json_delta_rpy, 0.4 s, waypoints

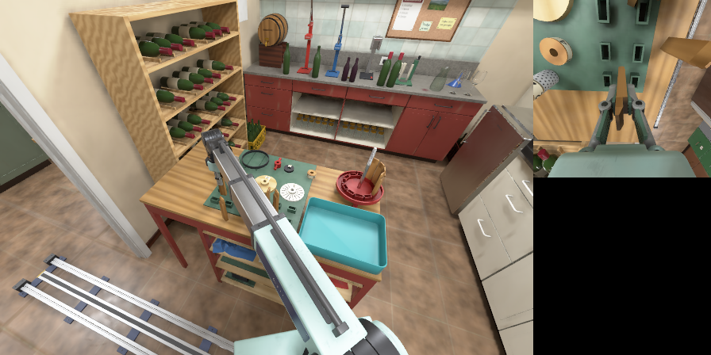R 771 258 136, 1 0 -100, -91 42 -1, 13. Base. Camera 37 158 828, 72 -11 -69, -15 -99 0

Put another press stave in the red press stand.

{"arm": {"position": {"x": -16.5, "y": -71.9, "z": 79.2}, "rotation": {"roll": -0.1, "pitch": 0.4, "yaw": 2.6}, "grip": 0.00}, "base": {"forward": 0.1, "left": 0.2, "turn_left": 0.0}}
